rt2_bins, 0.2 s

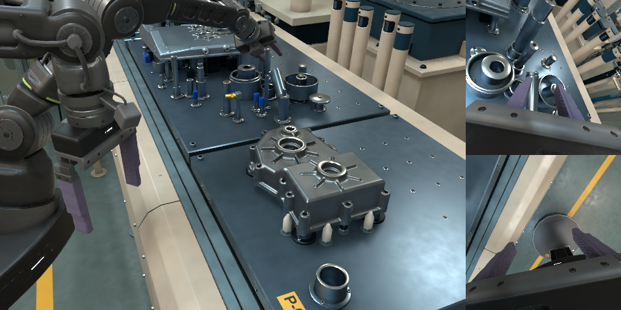R 384 79 204, 0 0 -100, 0 -100 0, 110. L 361 887 165, 15 77 -62, 90 16 40, 45. Camera 764 -300 617, -34 76 -55, 91 41 0

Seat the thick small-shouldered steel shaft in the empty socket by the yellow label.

0 128 128 128 128 128 128 0 127 131 114 122 118 151 150
